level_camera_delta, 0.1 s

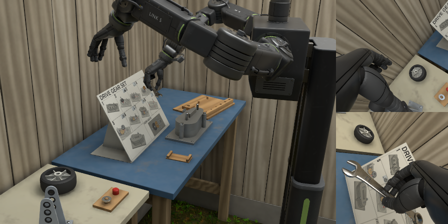R -47 504 1547, -1 100 0, -96 0 -30, 8, tips 12 29 104, 20 50 105, 5 49 106, -9 36 47, -18 35 42. L -152 279 1089, 0 100 0, 80 0 -60, 81, tips 13 10 103, 18 -89 104, 3 -90 105, -11 -90 102, -24 -88 86. Base. Camera 782, 1 37 93, 100 -2 0

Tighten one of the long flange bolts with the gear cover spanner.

R509514500499474501492t502516494i499492497m500492497r500499501l500500500 L500500501 B500500500
